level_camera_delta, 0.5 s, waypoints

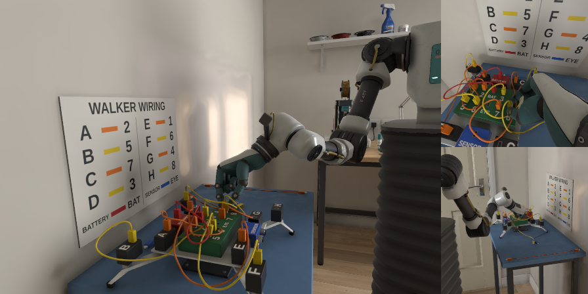R 5 221 569, -25 83 -50, -90 -1 43, 0, tips 15 36 124, 16 57 126, 7 45 63, -10 43 56, -22 41 51. Base. Camera 324, -1 16 99, 100 4 0

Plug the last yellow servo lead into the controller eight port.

R501505502499495496499t504535483i507465480m500500501r500500500l500500500 B500500500
